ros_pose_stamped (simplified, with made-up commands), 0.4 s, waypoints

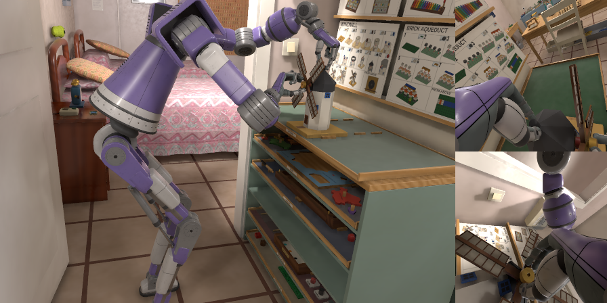R 524 -63 1000, 100 -2 1, 1 69 72, 32, tips 15 24 125, 24 70 125, 6 70 125, -10 40 66. L 617 -65 1072, 0 0 -100, -63 78 0, 4, tips 15 -31 124, 16 -57 126, 7 -45 62, -10 -43 56. Base. Camera -168 -1327 1235, 29 89 -35, 96 -29 5
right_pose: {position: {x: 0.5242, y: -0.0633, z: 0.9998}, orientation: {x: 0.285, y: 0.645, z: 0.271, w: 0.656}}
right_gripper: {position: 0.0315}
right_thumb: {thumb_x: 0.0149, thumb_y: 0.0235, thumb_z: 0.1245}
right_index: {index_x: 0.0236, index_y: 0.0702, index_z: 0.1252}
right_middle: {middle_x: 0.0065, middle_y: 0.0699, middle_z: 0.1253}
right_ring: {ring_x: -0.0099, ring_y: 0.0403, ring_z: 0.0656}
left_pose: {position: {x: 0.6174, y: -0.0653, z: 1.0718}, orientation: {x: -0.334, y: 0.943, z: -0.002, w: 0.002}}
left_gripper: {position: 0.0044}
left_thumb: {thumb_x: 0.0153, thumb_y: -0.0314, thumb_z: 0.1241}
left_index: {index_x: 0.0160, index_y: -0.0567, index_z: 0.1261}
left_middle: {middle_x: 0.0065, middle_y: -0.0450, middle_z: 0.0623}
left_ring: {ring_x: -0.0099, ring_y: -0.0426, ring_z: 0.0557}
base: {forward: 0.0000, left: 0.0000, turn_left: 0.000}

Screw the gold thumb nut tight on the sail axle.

right_pose: {position: {x: 0.5277, y: -0.0622, z: 1.0010}, orientation: {x: 0.054, y: 0.703, z: 0.046, w: 0.708}}
right_gripper: {position: 0.0319}
right_thumb: {thumb_x: 0.0146, thumb_y: 0.0232, thumb_z: 0.1246}
right_index: {index_x: 0.0236, index_y: 0.0700, index_z: 0.1252}
right_middle: {middle_x: 0.0065, middle_y: 0.0692, middle_z: 0.1252}
right_ring: {ring_x: -0.0099, ring_y: 0.0405, ring_z: 0.0649}
left_pose: {position: {x: 0.6173, y: -0.0647, z: 1.0694}, orientation: {x: -0.334, y: 0.943, z: 0.000, w: 0.001}}
left_gripper: {position: 0.0000}
left_thumb: {thumb_x: 0.0162, thumb_y: -0.0426, thumb_z: 0.1210}
left_index: {index_x: 0.0180, index_y: -0.0443, index_z: 0.1220}
left_middle: {middle_x: 0.0065, middle_y: -0.0444, middle_z: 0.0628}
left_ring: {ring_x: -0.0099, ring_y: -0.0426, ring_z: 0.0556}
base: {forward: 0.0002, left: -0.0002, turn_left: 0.000}
